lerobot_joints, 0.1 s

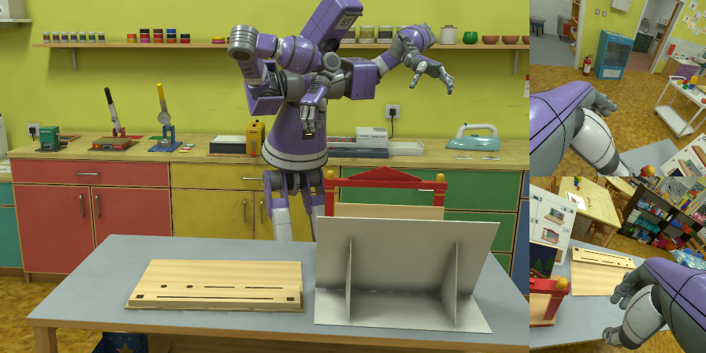R joints 148 31 -110 127 -87 102 -38, 400 -129 384, 3 1 -100, 57 -82 0, 34, tips 15 22 124, 24 71 125, 6 71 125, -10 41 66. L joints 15 121 28 135 67 -64 146, 476 245 513, 64 -40 -65, -53 -85 0, 96, tips 15 12 123, 21 -106 124, 4 -106 125, -13 -107 122. Torso joints 474. Base. Camera 2017 -824 704, -92 30 -27, 31 95 0
{"right_j1.pos": 148.5, "right_j2.pos": 31.3, "right_j3.pos": -109.8, "right_j4.pos": 126.8, "right_j5.pos": -86.7, "right_j6.pos": 101.9, "right_j7.pos": -37.6, "right_grip.pos": 35, "right_thumb_x.pos": 14.9, "right_thumb_y.pos": 22.2, "right_thumb_z.pos": 124.4, "right_index_x.pos": 23.7, "right_index_y.pos": 70.7, "right_index_z.pos": 125.0, "right_middle_x.pos": 6.4, "right_middle_y.pos": 71.4, "right_middle_z.pos": 125.3, "right_ring_x.pos": -9.8, "right_ring_y.pos": 40.5, "right_ring_z.pos": 65.7, "left_j1.pos": 14.9, "left_j2.pos": 121.4, "left_j3.pos": 28.2, "left_j4.pos": 135.2, "left_j5.pos": 67.3, "left_j6.pos": -64.2, "left_j7.pos": 146.3, "left_grip.pos": 100, "left_thumb_x.pos": 15.0, "left_thumb_y.pos": 12.0, "left_thumb_z.pos": 123.1, "left_index_x.pos": 21.1, "left_index_y.pos": -105.7, "left_index_z.pos": 124.2, "left_middle_x.pos": 4.0, "left_middle_y.pos": -106.2, "left_middle_z.pos": 125.3, "left_ring_x.pos": -12.6, "left_ring_y.pos": -106.9, "left_ring_z.pos": 121.5, "t1.pos": 474.1, "forward.pos": 0.0, "left.pos": 0.0, "turn_left.pos": 0.0}

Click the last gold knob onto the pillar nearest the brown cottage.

{"right_j1.pos": 148.2, "right_j2.pos": 31.2, "right_j3.pos": -110.0, "right_j4.pos": 126.1, "right_j5.pos": -87.1, "right_j6.pos": 101.7, "right_j7.pos": -38.1, "right_grip.pos": 35, "right_thumb_x.pos": 15.1, "right_thumb_y.pos": 21.8, "right_thumb_z.pos": 124.4, "right_index_x.pos": 23.7, "right_index_y.pos": 70.1, "right_index_z.pos": 124.9, "right_middle_x.pos": 6.4, "right_middle_y.pos": 71.9, "right_middle_z.pos": 125.2, "right_ring_x.pos": -9.8, "right_ring_y.pos": 40.5, "right_ring_z.pos": 65.8, "left_j1.pos": 14.1, "left_j2.pos": 121.8, "left_j3.pos": 28.3, "left_j4.pos": 134.6, "left_j5.pos": 67.1, "left_j6.pos": -63.7, "left_j7.pos": 146.4, "left_grip.pos": 100, "left_thumb_x.pos": 15.0, "left_thumb_y.pos": 12.0, "left_thumb_z.pos": 123.1, "left_index_x.pos": 21.1, "left_index_y.pos": -105.6, "left_index_z.pos": 124.2, "left_middle_x.pos": 4.0, "left_middle_y.pos": -106.2, "left_middle_z.pos": 125.3, "left_ring_x.pos": -12.6, "left_ring_y.pos": -106.9, "left_ring_z.pos": 121.5, "t1.pos": 474.1, "forward.pos": -40.0, "left.pos": 0.0, "turn_left.pos": -0.1}
